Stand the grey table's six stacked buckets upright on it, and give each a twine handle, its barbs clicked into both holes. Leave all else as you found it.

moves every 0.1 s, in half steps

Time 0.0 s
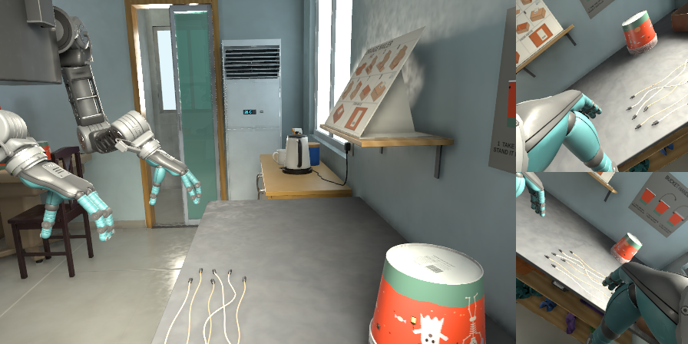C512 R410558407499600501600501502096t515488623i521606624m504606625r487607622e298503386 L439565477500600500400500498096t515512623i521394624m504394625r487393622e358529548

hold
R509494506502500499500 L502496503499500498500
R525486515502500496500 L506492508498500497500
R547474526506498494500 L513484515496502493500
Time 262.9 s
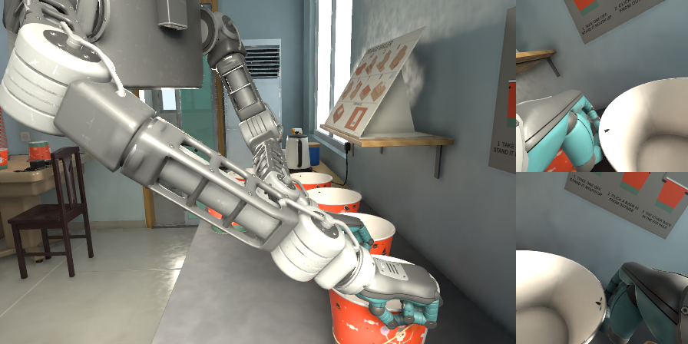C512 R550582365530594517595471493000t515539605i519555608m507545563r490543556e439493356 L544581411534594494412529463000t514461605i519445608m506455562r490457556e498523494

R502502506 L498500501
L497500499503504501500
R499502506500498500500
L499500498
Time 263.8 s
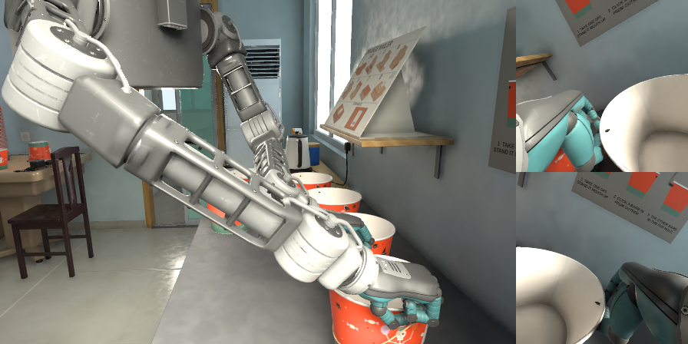C512 R550582365530594516596470498000t515537605i519555608m507545563r490543556e440492357 L544581412533594495410530467000t513462605i519444608m506455562r490457556e499523495

R500502500t500495501i499505500 L498502504t500505501i499495500
R501502494t500483502i498518499m500499505r500498504 L497502509t501518501i498483499m500501505r500502504
R503500486t500479501i498523498m500498507r500499505 L497500514t500520502i498479499m500502507r500501505
R503490483t499486500i498515499m499498507r500499505 L498492516t501514501i498485499m500501508r500501505
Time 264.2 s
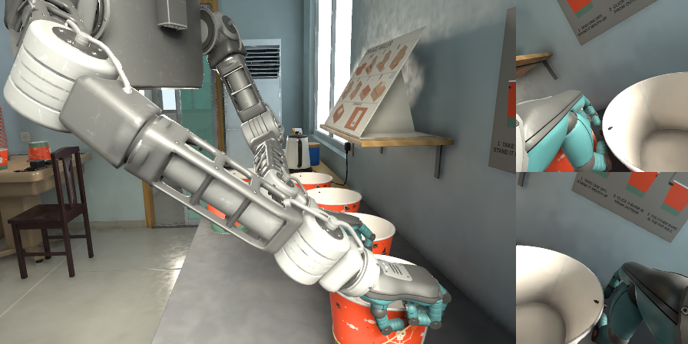C512 R550583364529594516596471498021t515522607i517572607m507544567r490542559e441492357 L543581413533594495410529467021t514478606i517428608m506456566r490459559e499524497

R502480484t501495499i499505500m499500506r500499505 L497480517t501505500i499495500m500500506r500501506
R494462485t501499500r500499505 L491460511t502501500m500500505r500501505
R482446488m500500503r500499504 L482448505
R459446489 L458446492
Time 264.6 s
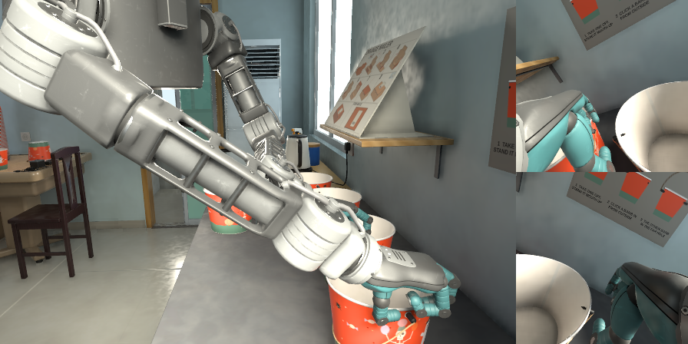C512 R549575361530594515595470498029t516517607i516577607m506544573r490541565e439485352 L541573416533594495410529467028t516483607i516423608m506457573r490460565e501525501

R441454494 L443454488r500500501e492500491
R450466500 L452466494500504500500
R471472503500498500500 L476470507500508500500
R475462510 L484462523500514500500
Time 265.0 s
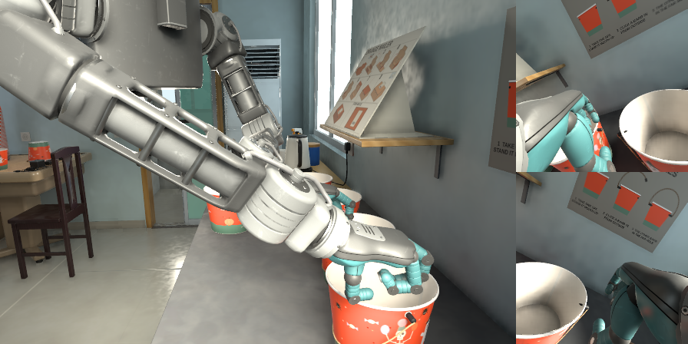C512 R539566361530594515595470498028t516517607i516577607m506543574r490540566e428478345 L532565415533594493409529470028t516483607i516423608m506457574r490460566e500525502

R463450510 L477450530500520500500
R458444509 L471444532501524502500
R461446510 L472446531501522502500e527496547
R471458510 L481458525500516500500
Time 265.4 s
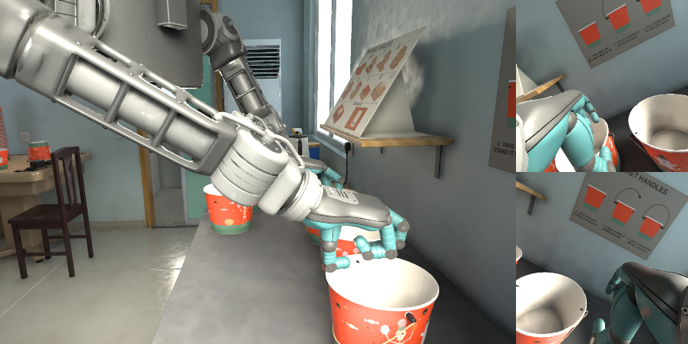C512 R531555363530594515595470498028t516517607i516577607m506543574r490540566e420468340 L526553422530595488405529485028t516483607i516423608m506457574r490460566e505526513

R480474506 L488472515502512499500
R489488502 L493488507
hold
hold
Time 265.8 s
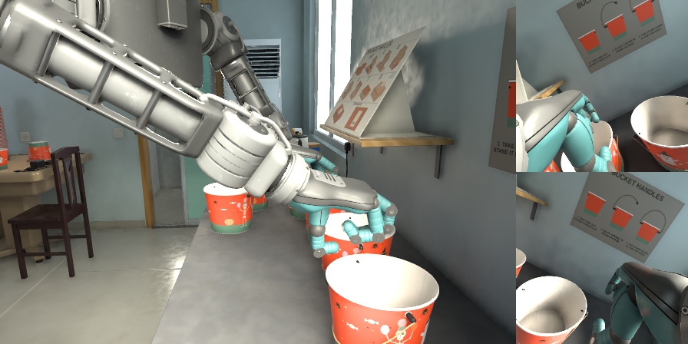C512 R528551364529594516596470498028t516517607i516577607m506543574r490540566e417465339 L524549424530594487405529491028t516483607i516423608m506457574r490460566e506525516

hold
hold
hold
hold
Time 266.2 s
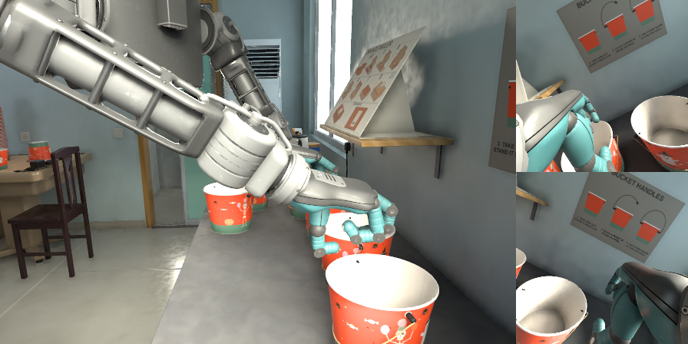C512 R528551364529594516596471498028t516517607i516577607m506543574r490540566e417465339 L524549424530595487405529491028t516483607i516423608m506457574r490460566e506525516

hold
hold
hold
hold
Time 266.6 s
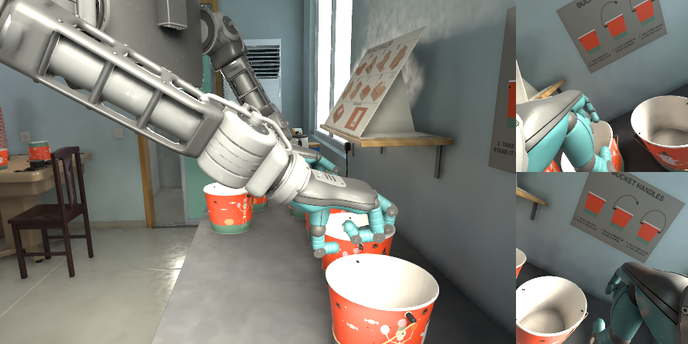C512 R528551364529594516596471498028t516517607i516577607m506543574r490540566e417465339 L524549424530595487405529490028t516483607i516423608m506457574r490460566e506525516

done
